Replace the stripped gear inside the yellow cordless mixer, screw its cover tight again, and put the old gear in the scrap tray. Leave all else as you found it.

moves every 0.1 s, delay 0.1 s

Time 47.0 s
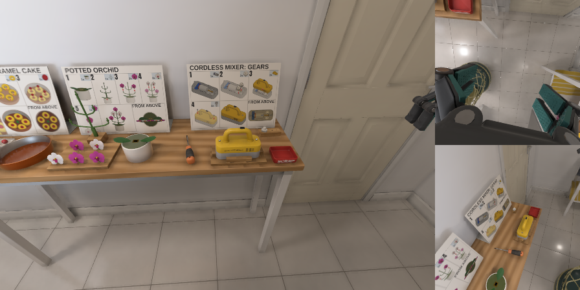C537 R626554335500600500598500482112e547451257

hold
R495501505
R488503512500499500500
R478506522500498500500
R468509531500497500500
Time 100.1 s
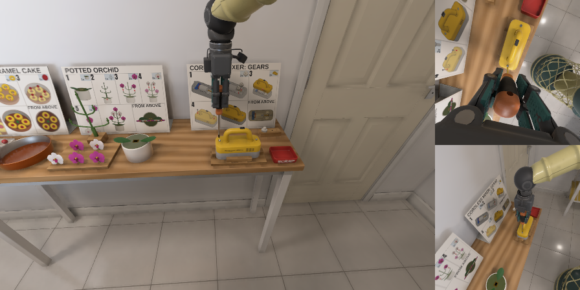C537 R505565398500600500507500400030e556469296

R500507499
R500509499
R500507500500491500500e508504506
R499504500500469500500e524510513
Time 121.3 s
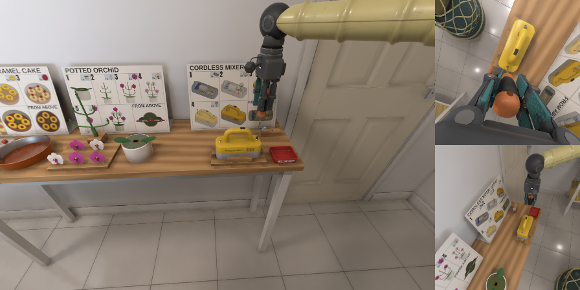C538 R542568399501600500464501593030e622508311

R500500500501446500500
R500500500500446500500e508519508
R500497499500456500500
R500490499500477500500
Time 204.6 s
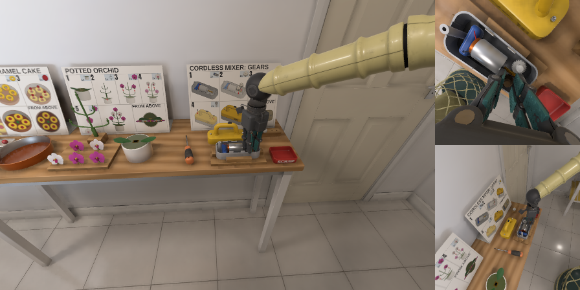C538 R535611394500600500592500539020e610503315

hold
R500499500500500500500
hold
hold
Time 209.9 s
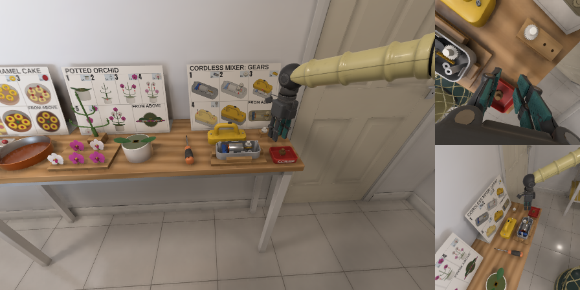C537 R564607415500600499592500539035e618513317

R487493544e471514526
R488494540e472514524
R492495530e479510517
R495496518e487506510
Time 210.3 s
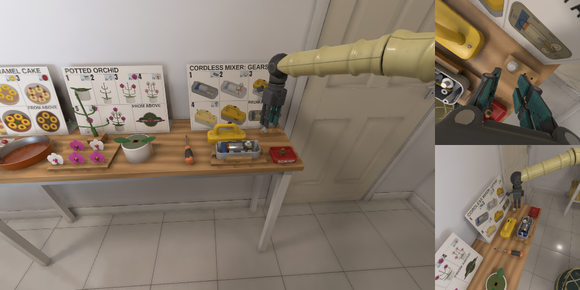C538 R559604434500600499592501539035e607519327

R498498508
hold
hold
hold
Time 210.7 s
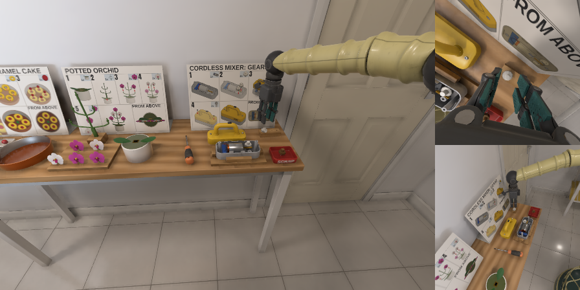C538 R559604436500600500592500539035e605520329

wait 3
R500499500
hold
hold
R500500500
hold
R500503499500500500493
R501509498
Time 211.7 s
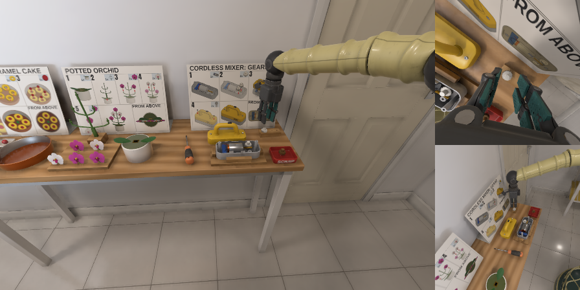C537 R559604436500600500592500539032e606520329

R501515498500500500494
R501518499
R500518499
R500516499
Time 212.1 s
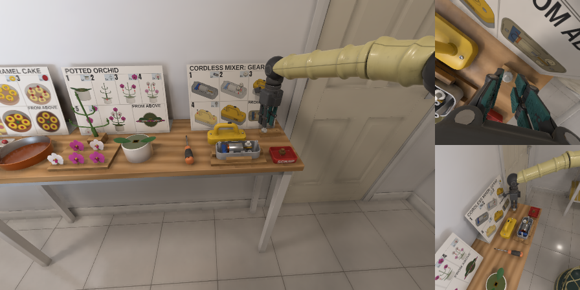C538 R559610436500600500592500539026e606522330

R500511499
R500507500
hold
R499501500
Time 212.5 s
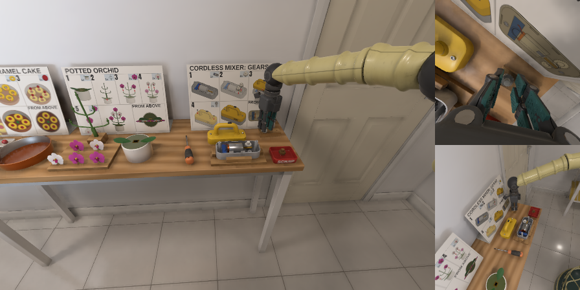C537 R560615436500600500592500539026e606523330

R499500500500500500481
hold
R500499500
hold
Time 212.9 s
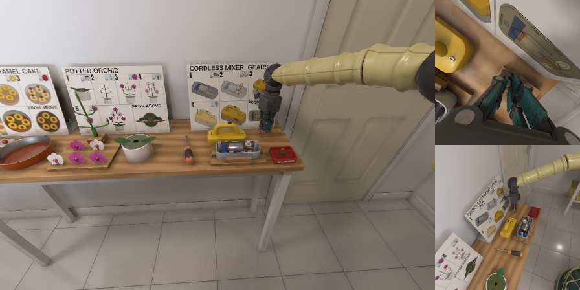C538 R559615436500600500592500539007e606523330

hold
R500498500501500500497e503501499
R500495500e502499499
R500492499e501498499
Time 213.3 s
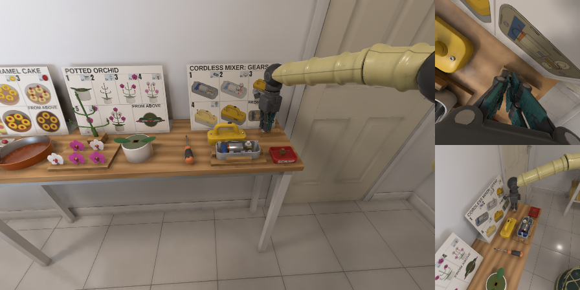C538 R559614436500600500592500539006e607523330

R499490500
R499488500
R500487500
R500491499
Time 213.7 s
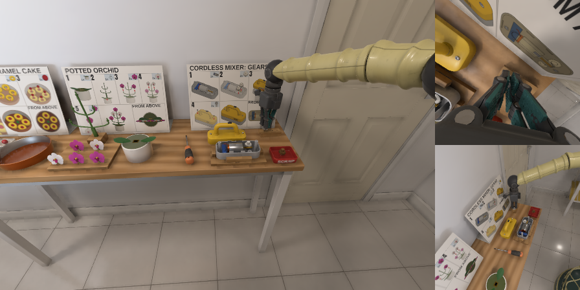C538 R559609436500600501592500539006e607521329

hold
hold
hold
R499492499
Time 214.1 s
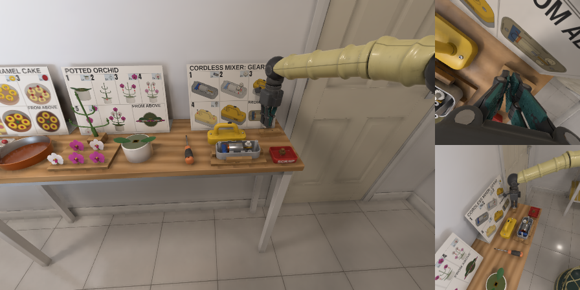C538 R559608435500600500592500539006e607520329

R498485496
R490482483
R482483469499500499500e507480484
R478482461e508477481
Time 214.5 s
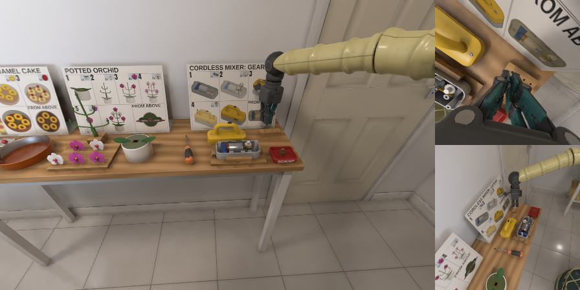C538 R555602429500600500592499539006e608514324

R478482459e508476480
R477483459e507476479
R477484458e505478480
R477489458
